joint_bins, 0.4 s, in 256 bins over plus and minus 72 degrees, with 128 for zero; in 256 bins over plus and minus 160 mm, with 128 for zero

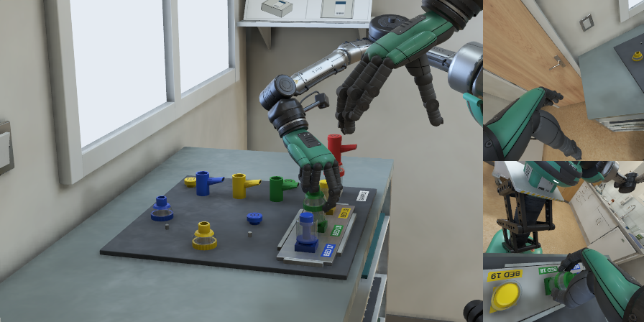R joints 120 52 -122 96 -38 75 87, 430 -176 77, 0 0 -100, -53 85 0, 37, tips 18 21 124, 24 69 125, 6 76 126, -10 43 56, -22 42 51. L joints 111 68 -59 116 87 -104 46, 421 266 336, -1 0 -100, -100 -3 1, 96, tips 15 12 123, 21 -106 124, 4 -106 125, -13 -107 122, -28 -104 102. Torso joints 257. Base. Camera 678 1174 553, -7 -96 -28, -100 8 -2

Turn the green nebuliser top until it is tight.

128 128 128 129 128 128 128 142 127 121 128 128 138 128 128 134 128 128 127 130 128 128 129 128 128 128 128 128 128 128 255 128 128 128 128 128 128 128 128 128 128 128 128 128 128 128 128 128 128 128
